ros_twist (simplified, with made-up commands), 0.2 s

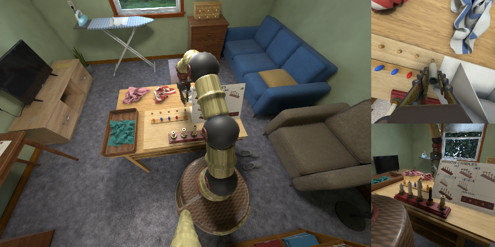R 661 -153 147, -15 0 -99, 0 -100 0, 23. Camera 41 159 925, 46 -23 -86, -45 -89 0

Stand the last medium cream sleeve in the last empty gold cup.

twist: {linear: {x: 0.001, y: 0.001, z: 0.225}, angular: {x: 0.00, y: 0.00, z: 0.00}}
gripper: {position: 0.013}
